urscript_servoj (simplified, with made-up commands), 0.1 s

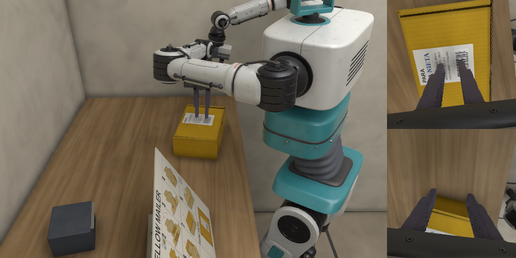R joints 101 45 -112 94 -83 65 -70, 525 -214 152, 13 14 -98, -88 -44 -18, 56. L joints 87 2 -100 79 88 -80 14, 447 -49 107, 2 1 -100, -90 -44 -3, 26. Torso joints 397. Base. Camera -228 943 804, 49 -68 -54, -82 -57 -3
right: servoj([1.7591, 0.7939, -1.9462, 1.6476, -1.4482, 1.1297, -1.2254])
right: rq_move(143)
left: servoj([1.5219, 0.0333, -1.7533, 1.3872, 1.5309, -1.3894, 0.2515])
left: rq_move(203)
set_torso([0.397])
set_base([0.000, 0.000, 0.0000])

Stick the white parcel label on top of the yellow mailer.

left: servoj([1.5052, 0.0314, -1.7756, 1.3532, 1.5257, -1.3620, 0.2229])
set_base([0.000, 0.000, -0.0004])
